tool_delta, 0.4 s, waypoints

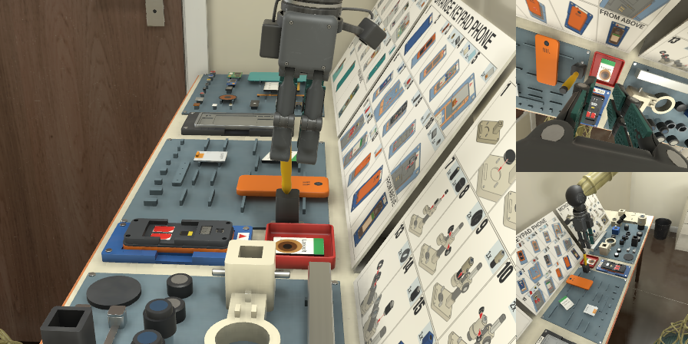R 41 265 716, -10 100 1, -7 0 -100, 31. Base. Camera 404, 0 39 92, 100 0 0

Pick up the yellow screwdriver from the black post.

R492444483500509500500 B500500500
